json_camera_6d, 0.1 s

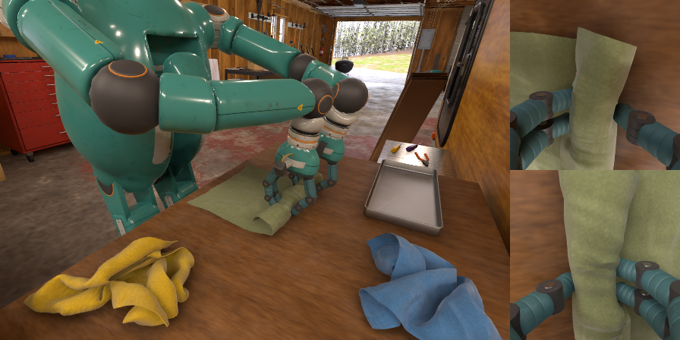R 68 76 601, -15 87 47, -84 -37 40, 29, tips 0 -23 146, 12 22 147, -12 22 147. L 130 35 687, -27 80 53, 81 49 -33, 29, tips 0 23 144, 12 -23 146, -12 -24 146. Base. Camera 1138, 3 -91 -41
{"right": {"position": [0.068, 0.076, 0.601], "rotation": [-0.520, 0.335, -0.785, -0.840, -0.366, 0.400], "gripper": 0.029, "thumb": [0.000, -0.023, 0.146], "index": [0.012, 0.022, 0.147], "middle": [-0.012, 0.022, 0.147]}, "left": {"position": [0.130, 0.035, 0.687], "rotation": [0.521, -0.337, 0.784, 0.808, 0.489, -0.328], "gripper": 0.029, "thumb": [0.000, 0.023, 0.144], "index": [0.012, -0.023, 0.146], "middle": [-0.012, -0.024, 0.146]}, "base": [0.000, 0.000, 0.000]}

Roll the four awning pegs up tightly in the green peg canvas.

{"right": {"position": [0.068, 0.077, 0.601], "rotation": [-0.522, 0.334, -0.785, -0.839, -0.367, 0.402], "gripper": 0.014, "thumb": [0.000, -0.010, 0.142], "index": [0.012, 0.012, 0.144], "middle": [-0.012, 0.011, 0.144]}, "left": {"position": [0.130, 0.037, 0.688], "rotation": [0.521, -0.336, 0.785, 0.827, 0.424, -0.368], "gripper": 0.026, "thumb": [0.000, 0.022, 0.144], "index": [0.012, -0.021, 0.146], "middle": [-0.012, -0.022, 0.146]}, "base": [0.000, 0.000, 0.000]}
